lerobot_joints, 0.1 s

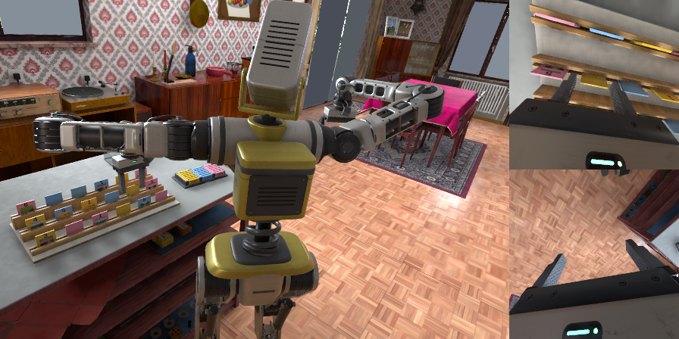R joints -12 115 19 116 -65 85 -149, 350 -356 270, 0 0 -100, 0 100 0, 110. L joints 76 87 -94 118 81 -75 69, 331 389 73, 0 0 -100, -60 80 0, 62. Torso joints 416. Base. Camera -728 207 684, 87 -21 -44, -19 -98 10
{"right_j1.pos": -11.5, "right_j2.pos": 114.6, "right_j3.pos": 19.4, "right_j4.pos": 115.6, "right_j5.pos": -65.4, "right_j6.pos": 85.4, "right_j7.pos": -148.6, "right_grip.pos": 100, "left_j1.pos": 76.1, "left_j2.pos": 86.8, "left_j3.pos": -93.5, "left_j4.pos": 117.5, "left_j5.pos": 80.8, "left_j6.pos": -75.1, "left_j7.pos": 68.8, "left_grip.pos": 56, "t1.pos": 416.3, "forward.pos": 0.0, "left.pos": 0.0, "turn_left.pos": 0.0}

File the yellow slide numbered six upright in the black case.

{"right_j1.pos": -11.5, "right_j2.pos": 114.6, "right_j3.pos": 19.4, "right_j4.pos": 115.6, "right_j5.pos": -65.4, "right_j6.pos": 85.4, "right_j7.pos": -148.6, "right_grip.pos": 100, "left_j1.pos": 75.6, "left_j2.pos": 86.7, "left_j3.pos": -93.8, "left_j4.pos": 117.3, "left_j5.pos": 80.5, "left_j6.pos": -74.5, "left_j7.pos": 68.8, "left_grip.pos": 56, "t1.pos": 416.3, "forward.pos": 0.0, "left.pos": 0.0, "turn_left.pos": 0.0}
